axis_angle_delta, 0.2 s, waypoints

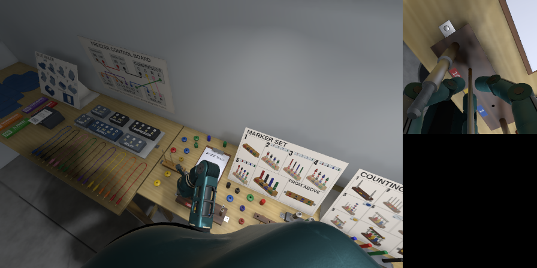R 340 -159 872, 0 0 -100, -52 -85 0, 14, tips 0 -16 152, 14 8 153, -12 7 152. Base. Head -35 52. Camera 92 -43 1662, 50 -35 -79, -57 -82 0

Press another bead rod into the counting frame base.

position: 0.0 0.0 0.0; rotation: -0.87 0.09 -0.48 0.1; gripper: 2.5; thumb: 0.0 -0.5 0.0; index: 0.4 0.2 0.0; middle: -0.5 0.2 0.0
base: 0.0 0.0 0.0
head: 0.1 0.0
